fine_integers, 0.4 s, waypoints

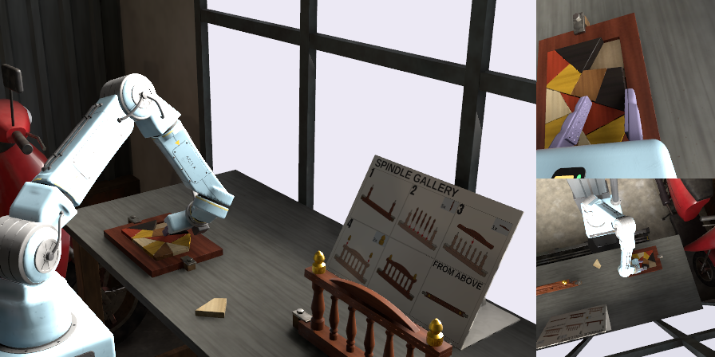R 548 269 41, -1 76 -65, 100 0 0, 51. Base. Camera -257 -1257 842, 54 76 -36, 82 -58 -1
54850,26914,4093,-17031,-17062,-7842,5074,0,0,0

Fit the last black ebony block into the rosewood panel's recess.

54972,26990,4493,-17032,-17060,-7841,5063,-1,12,2
